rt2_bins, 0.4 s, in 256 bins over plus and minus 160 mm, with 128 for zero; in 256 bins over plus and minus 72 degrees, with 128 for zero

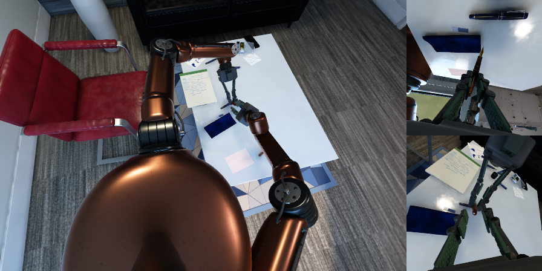R 477 499 619, 1 74 -68, 66 50 56, 34. L 477 555 588, 10 -68 -72, 99 6 8, 13. Camera 167 55 1449, 10 35 -93, 97 -24 1

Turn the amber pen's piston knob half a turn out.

0 128 115 140 128 128 128 192 125 131 127 129 128 128 255
